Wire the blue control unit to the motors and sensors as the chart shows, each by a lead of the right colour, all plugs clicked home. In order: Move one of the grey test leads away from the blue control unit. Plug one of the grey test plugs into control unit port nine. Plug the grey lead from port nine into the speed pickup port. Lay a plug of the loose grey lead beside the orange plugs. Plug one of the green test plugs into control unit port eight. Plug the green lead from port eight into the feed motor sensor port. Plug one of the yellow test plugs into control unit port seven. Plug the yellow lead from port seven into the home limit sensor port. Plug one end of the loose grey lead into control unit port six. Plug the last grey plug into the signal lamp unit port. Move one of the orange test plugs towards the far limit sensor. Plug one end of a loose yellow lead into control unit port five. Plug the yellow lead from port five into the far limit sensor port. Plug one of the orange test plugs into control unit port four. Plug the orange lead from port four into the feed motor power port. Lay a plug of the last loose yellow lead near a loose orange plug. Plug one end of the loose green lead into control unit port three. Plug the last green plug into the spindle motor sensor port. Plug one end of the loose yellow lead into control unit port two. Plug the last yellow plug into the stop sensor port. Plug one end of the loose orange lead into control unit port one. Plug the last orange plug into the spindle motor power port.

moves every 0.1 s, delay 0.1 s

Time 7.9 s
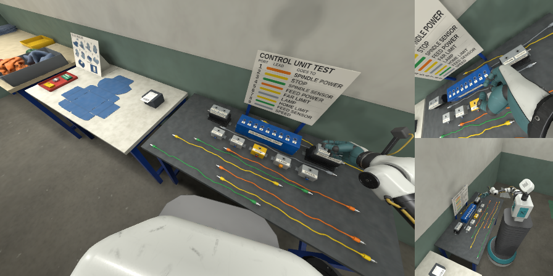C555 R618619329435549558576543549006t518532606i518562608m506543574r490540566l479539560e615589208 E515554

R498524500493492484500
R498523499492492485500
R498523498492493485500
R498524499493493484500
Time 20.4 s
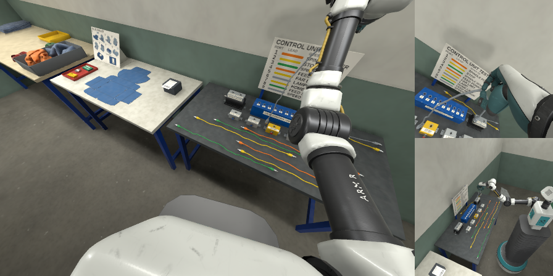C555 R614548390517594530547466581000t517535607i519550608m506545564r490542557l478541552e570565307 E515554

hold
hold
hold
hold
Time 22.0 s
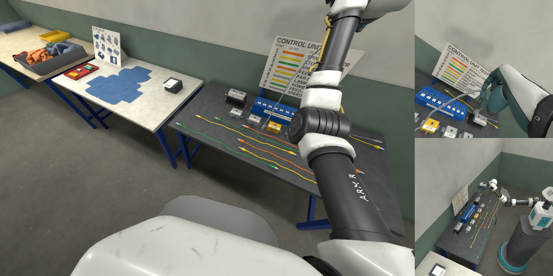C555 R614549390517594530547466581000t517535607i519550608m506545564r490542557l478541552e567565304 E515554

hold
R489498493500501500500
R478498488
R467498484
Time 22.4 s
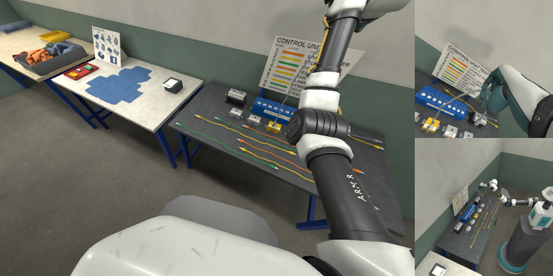C555 R610549388517594530548466581000t517535607i519550608m506545564r490542557l478541552e564567304 E515554

R463497481
R465498481
R472498485
R484498491
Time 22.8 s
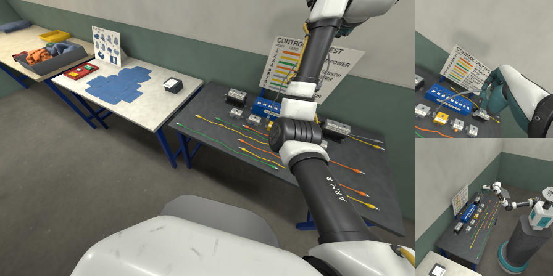C555 R597549381517594530548465581000t517535607i519550608m506545564r490542557l478541552e555574304 E515554

hold
hold
hold
hold
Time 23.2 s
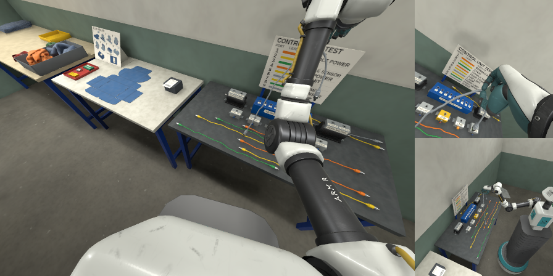C555 R596549380517594529548466581000t517535607i519550608m506545564r490542557l478541552e554574304 E515554

hold
R497497499
hold
hold
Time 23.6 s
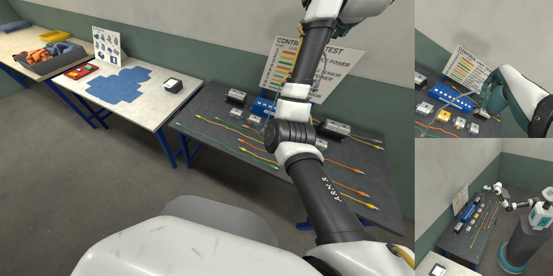C555 R596548380517594529548466581000t517535607i519550608m506545564r490542557l478541552e554574304 E515554

hold
R498498499
R498504499
R498515499i501495496
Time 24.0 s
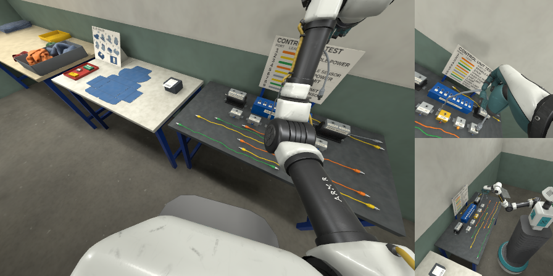C555 R596549380517594529548466581000t517535607i519550608m506545564r490542557l478541552e554574304 E515554

R498524499
R499528499
R499525498
R500518497
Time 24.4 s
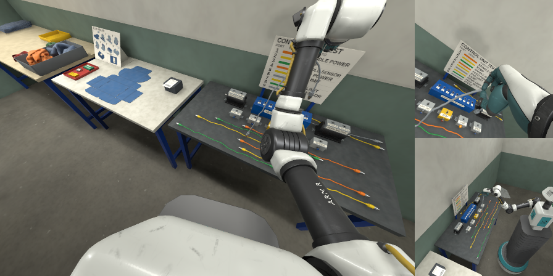C555 R596559380517594529548466581000t517535607i519550608m506545564r490542557l478541552e553581301 E515554

R500511497
R500507497
R500506498
R501506497
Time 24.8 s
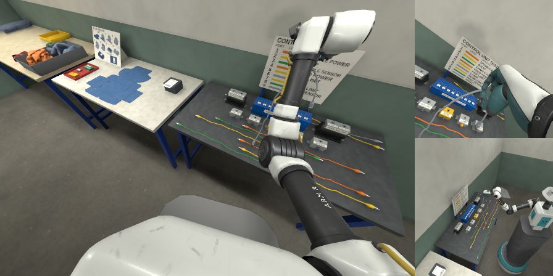C555 R597565379517594530548466581000t517535607i519550608m506545564r490542557l478541552e553587299 E515554

R501506497
R501505497
R501506497
R501506497
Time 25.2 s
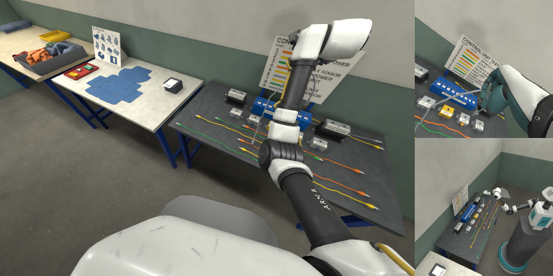C555 R598568379517594530548466581000t517535607i519550608m506545564r490542557l478541552e553589297 E515554

R500506497
R500506497
R500506497
R501506497
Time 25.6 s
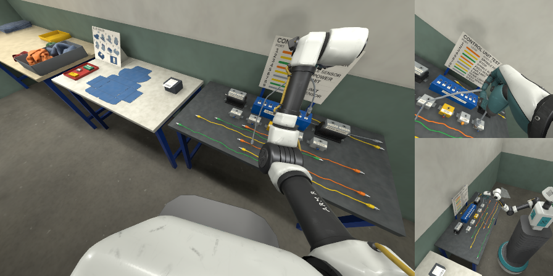C555 R598572378517594529548466581000t517535607i519550608m506545564r490542557l478541552e554592296 E515554

R503506495
R507506492499501500500
R515506485498501501500
R525506476497502502500
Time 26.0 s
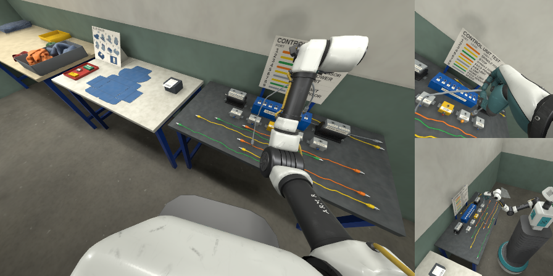C555 R602575374517594528549467581000t517535607i519550608m506545564r490542557l478541552e557595293 E515554

R533509468496502503500
R536511465496502503500
R537513465496503503500
R537516465495503503500
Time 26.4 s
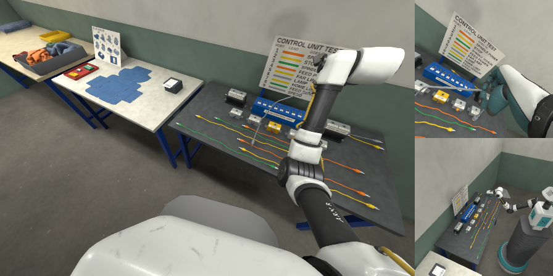C555 R615580362514596523552473581000t517535607i519550608m506545564r490542557l478541552e568599287 E515554

R535518466495503503500
R535519466495503503500
R534521467496503503500
R535524467496502503500
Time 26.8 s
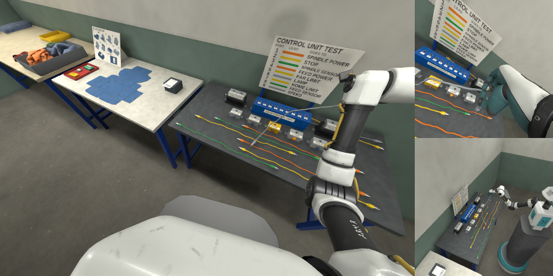C555 R630589348510598516557481580000t517535607i519550608m506545564r490542557l478541552e586603273 E515554

R534526467495502503500
R533527468495503503500
R531529470496503503500
R530531472496503503500
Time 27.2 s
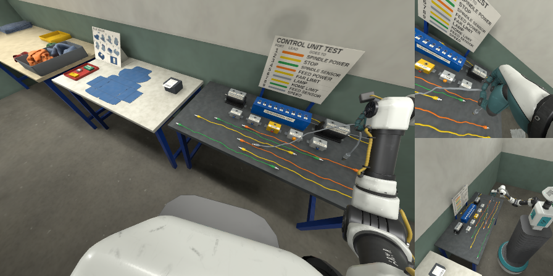C555 R645601334506599509560489579000t517535607i519550608m506545564r490542557l478541552e601603253 E515554

R529533473496503503500
R528536473496503503500
R526539475496502502500
R523541478497501501500
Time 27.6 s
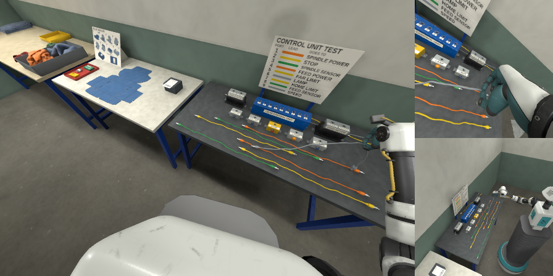C555 R659619321501600502564498577000t517535607i519550608m506545564r490542557l478541552e611599232 E515554

R517542483498501501500
R511541488
R502538496
R495534503
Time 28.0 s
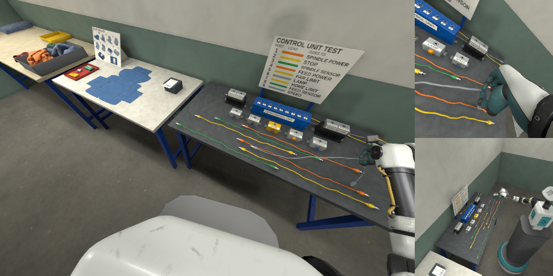C555 R664637316500600500565500576000t517535607i519550608m506545564r490542557l478541552e609602228 E515554

R489529507
R487527509
R487527510
R487527510
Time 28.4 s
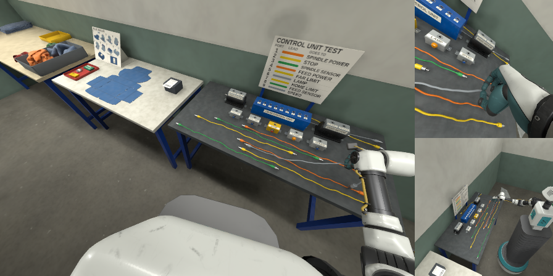C555 R660649319500600500565500576000t517535607i519550608m506545564r490542557l478541552e602609233 E515554

R487527509
R487526510
R487526510
R486526509
